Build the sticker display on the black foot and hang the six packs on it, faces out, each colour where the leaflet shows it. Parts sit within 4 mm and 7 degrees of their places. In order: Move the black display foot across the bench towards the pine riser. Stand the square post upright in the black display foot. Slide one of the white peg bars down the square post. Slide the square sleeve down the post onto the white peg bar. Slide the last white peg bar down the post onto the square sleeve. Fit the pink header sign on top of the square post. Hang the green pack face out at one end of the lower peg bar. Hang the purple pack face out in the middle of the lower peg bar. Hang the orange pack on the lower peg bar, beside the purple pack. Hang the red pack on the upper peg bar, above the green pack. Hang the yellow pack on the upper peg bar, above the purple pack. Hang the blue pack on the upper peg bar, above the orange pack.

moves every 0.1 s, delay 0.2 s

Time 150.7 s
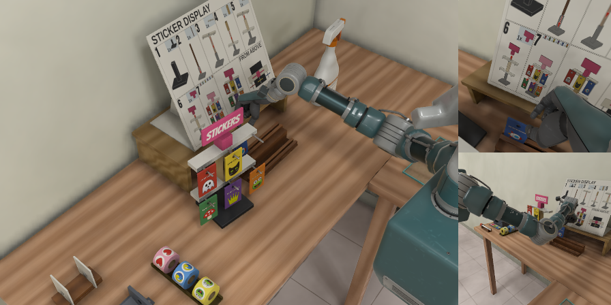C546 R507759536478594474424501566004t515533624i515561625m506543574r490540566l479539559e607733493

R502514497
R501507497
R500502498
hold
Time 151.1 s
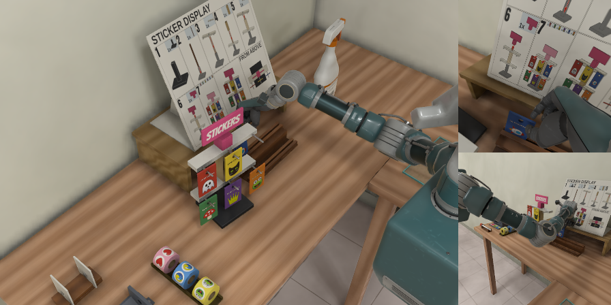C546 R507766535479594473424502565004t515533624i515561625m506543574r490540566l479539559e607736492

hold
Rt500502500i500498500
Rt500504500i501495500
Rt500504500
Rt500504500i501495500
Rt500504500i500495500
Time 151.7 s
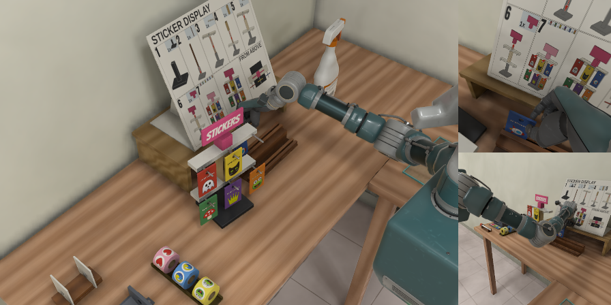C546 R507766535479594473424502565000t515535624i516558626m506543574r490540566l479539559e607736492

Rt500504500i500495500
Rt499500500i500497500
Rt500504498i501496498m500500499r500500499l500500499
R500498498m500500497r500500497l500500498
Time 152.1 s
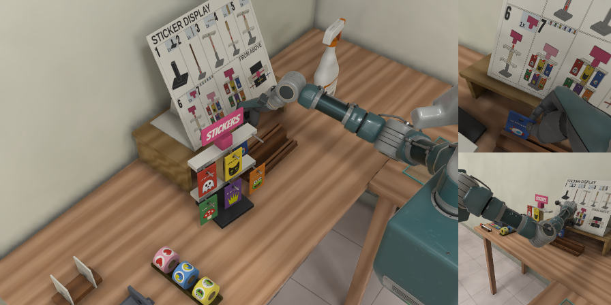C546 R507766535479594473424502565000t515538625i516555626m506543574r490540566l479539559e607736492

R498486499t501507498i501495498
R498473500i501494499m500500497r500500497l500500497
R503468497501499500500m500500497r500501498
R513471491501499500500t500505499
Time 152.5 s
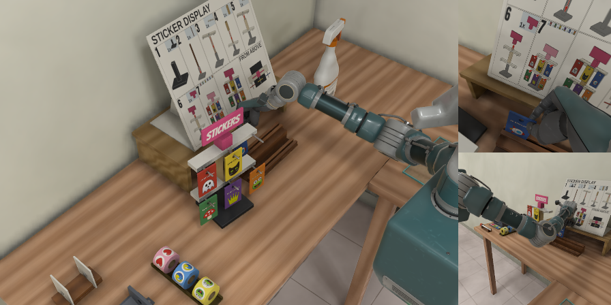C546 R507765535479594473424502565000t515539624i517554625m506543572r490540564l479540558e607735492

R526471483502498500500
R536470475503498501500
R540470468504499502500e547499503
R540471464504500502500
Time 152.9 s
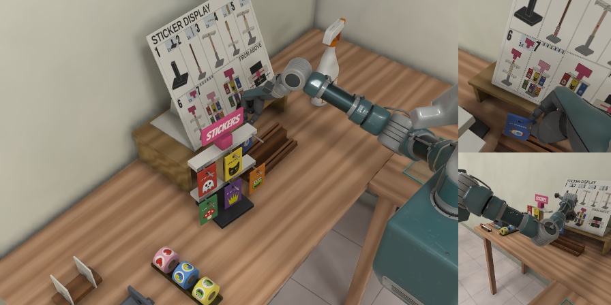C546 R511752532479594475423500564000t515538625i517554626m506543569r491541562l479540556e612733495

R536473459504501503500
R532476455504503504500
R522480452503504505500
R511485452503505506500t501506498r499501499l500501499
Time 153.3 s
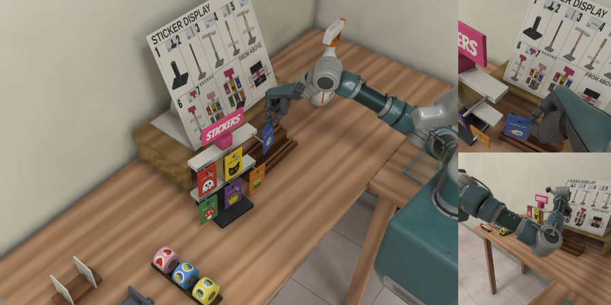C546 R528741520476595481424493564000t515538625i517554626m506543569r491541562l479540556e631732495

R496491454503506506500
R485495458504506506500
R480497473503505505500
R481499488502504503500
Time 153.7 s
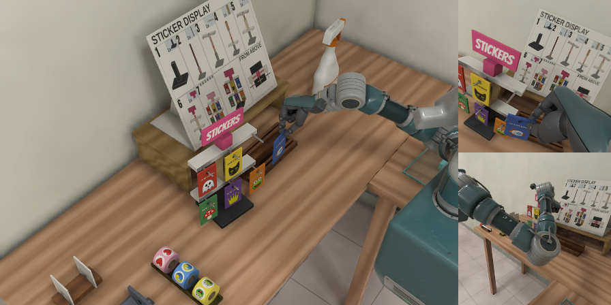C546 R533734501467594488430484569000t515539624i517554626m506543569r490541561l478540555e639734493

R488500498
hold
hold
hold
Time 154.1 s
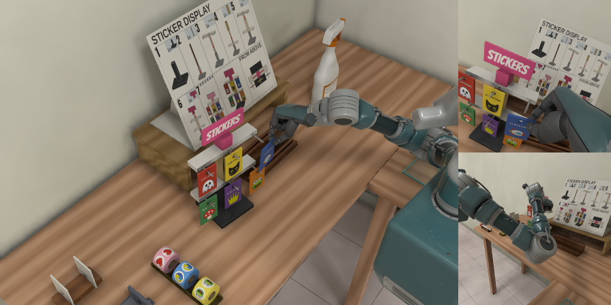C546 R526734495462592493435478573000t515539624i517554626m506543569r490542561l478541555e631739491

R499499499500502501500
R498500500499504501500
R498500501499506501500
R498500501499506502500
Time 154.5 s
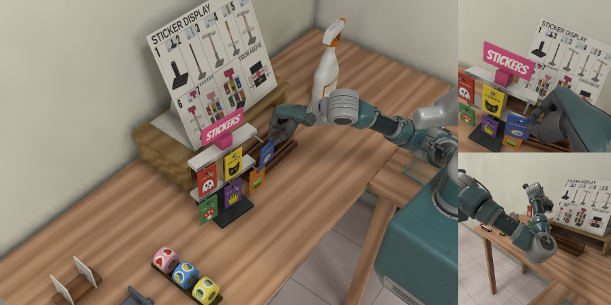C546 R526734495461592493435478573000t515539624i517554626m506543569r490542561l478541555e631739491

R496499502499506502500
R495500504499506501500
R493499507t502505499
R491500508
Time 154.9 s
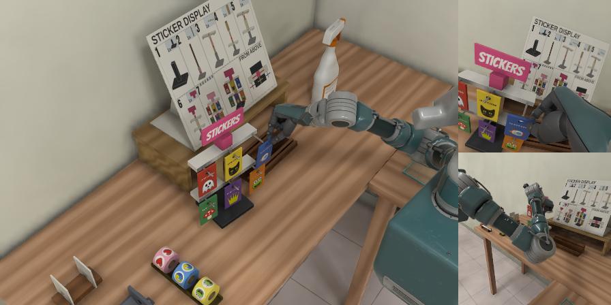C546 R525734496459591495442478578000t515539624i517554626m506543569r490542561l478541555e629740490

R490499509
R492500508
R495499504
hold
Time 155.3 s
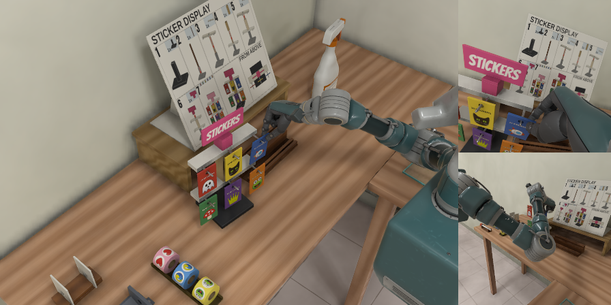C546 R521734500458591496445479580000t516538625i517553626m506543569r490542561l478541555e625740491

hold
hold
R500501499501499499500t501503499i500497499
R500502499501498499500t500501500i500499500
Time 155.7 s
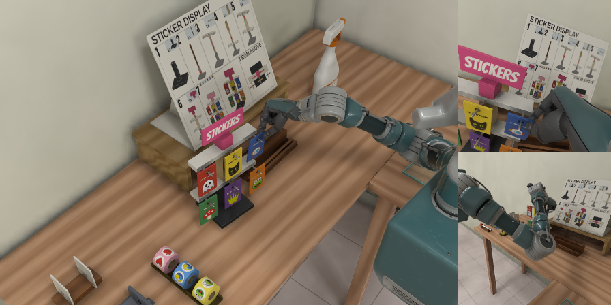C546 R520734502458591496445478580000t516538625i517553626m506543569r490542561l478541555e624740491

Rt500499500i500501500
R500500498500499500500t500498500i500502500
Rt500497500i500502500
Rt500497500i500503500
